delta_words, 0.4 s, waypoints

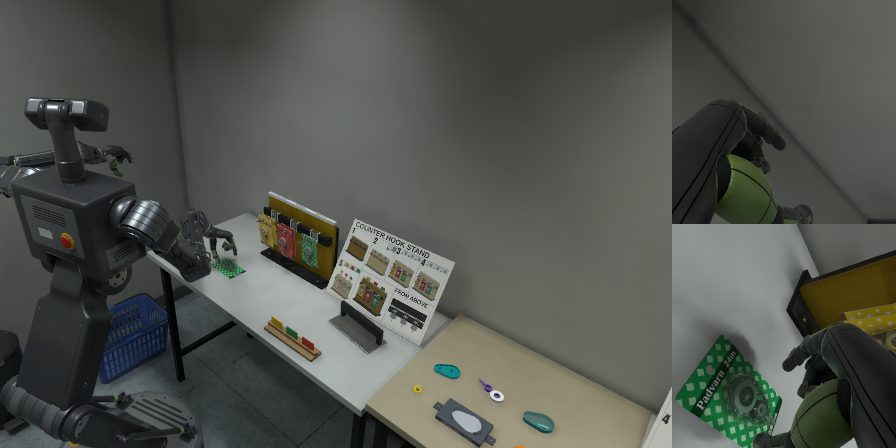R -384 1014 1568, 31 91 -28, 68 -1 73, 43, tips 15 7 124, 15 87 126, 6 43 75, -10 40 66, -21 39 60. L -787 707 1694, 14 86 48, -24 50 -83, 38, tips 15 -10 124, 15 -83 126, 6 -44 74, -10 -41 66, -21 -39 59. Base. Camera 1829, 2 47 88, 100 -5 0

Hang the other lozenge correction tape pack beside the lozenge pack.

R left 6 down 29 away 3 tipnear 1 cw 1 close 1t500501500i500500500m500500500r500500500l500500499 L right 0 close 1t500500500i500500500m500500500r500500500l501500499 B500500500
